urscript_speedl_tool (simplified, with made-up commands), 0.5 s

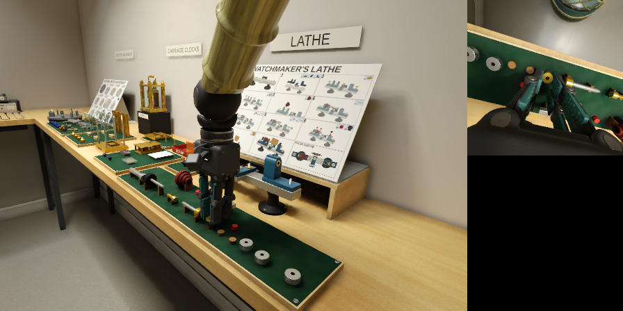R -28 270 497, 0 100 0, -69 0 73, 19. Base. Camera 305, 1 29 96, 100 -3 0

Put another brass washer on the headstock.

speedl(in_tool([-0.087, 0.111, -0.104, 0.00, 0.00, 0.00]), a=5)
rq_move(220)
set_base([0.000, 0.000, 0.000])
